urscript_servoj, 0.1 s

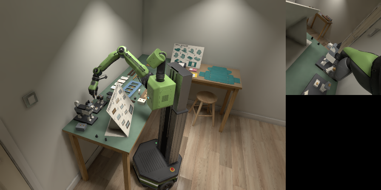R joints -31 127 97 34 91, 513 -333 174, 10 7 -99, 61 79 11, 4, tips 17 32 124, 16 58 125, 7 45 63, -11 43 56. Torso joints 605. Base. Camera 620 999 1072, -33 -76 -57, -92 39 2
servoj([-0.5407, 2.2104, 1.6933, 0.5969, 1.5878])
rq_move(244)
set_thumb([0.017, 0.032, 0.124])
set_index([0.016, 0.058, 0.125])
set_middle([0.007, 0.045, 0.063])
set_ring([-0.011, 0.043, 0.056])
set_torso([0.605])
set_base([0.000, 0.000, 0.0000])

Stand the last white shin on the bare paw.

servoj([-0.5431, 2.2097, 1.6930, 0.5949, 1.5861])
rq_move(255)
set_thumb([0.018, 0.043, 0.121])
set_index([0.018, 0.048, 0.122])
set_torso([0.599])
